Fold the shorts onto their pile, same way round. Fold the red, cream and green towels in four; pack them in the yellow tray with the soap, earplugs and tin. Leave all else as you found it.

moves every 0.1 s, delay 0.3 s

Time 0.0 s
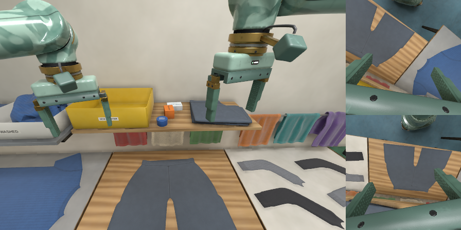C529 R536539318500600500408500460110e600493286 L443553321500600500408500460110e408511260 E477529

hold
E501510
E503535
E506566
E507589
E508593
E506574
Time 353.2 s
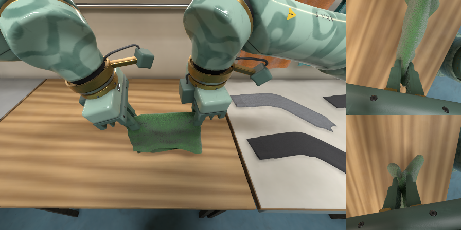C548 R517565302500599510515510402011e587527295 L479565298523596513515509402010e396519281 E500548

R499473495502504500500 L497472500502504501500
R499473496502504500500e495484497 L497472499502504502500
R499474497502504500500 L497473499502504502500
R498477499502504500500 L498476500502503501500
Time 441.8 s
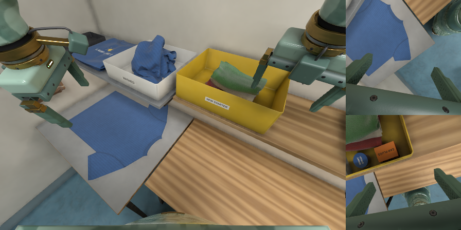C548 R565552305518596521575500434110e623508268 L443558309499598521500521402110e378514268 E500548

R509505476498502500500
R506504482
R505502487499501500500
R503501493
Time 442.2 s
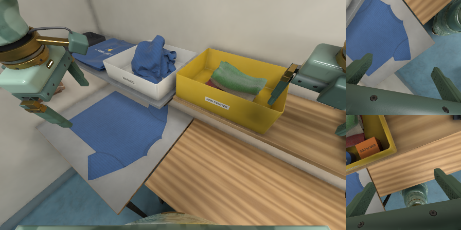C548 R570554293518597519572500431110e629512261 L443558309499598521500521402110e378514268 E500548

R501500498500501500500
hold
hold
hold
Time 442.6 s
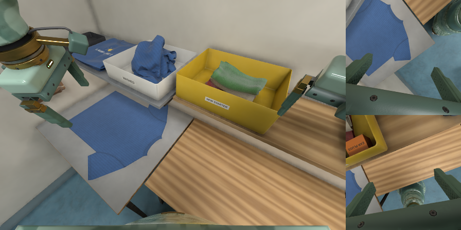C548 R572555288518597517572500430110e630513258 L443558309499598521500521402110e378514268 E500548

hold
hold
hold
hold
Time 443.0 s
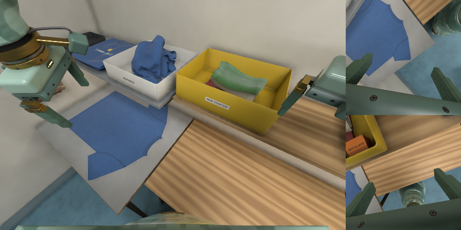C548 R572554288518597517571500430110e630513258 L443558309499598521500521402110e378514267 E500548

hold
hold
hold
hold
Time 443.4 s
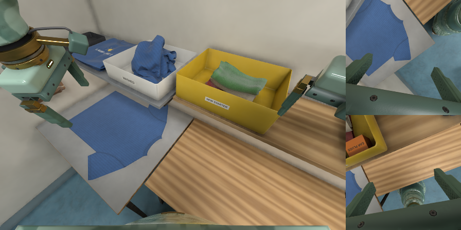C548 R572554288518597517571500430110e630513258 L443558309499598521500521402110e378514267 E500548

done
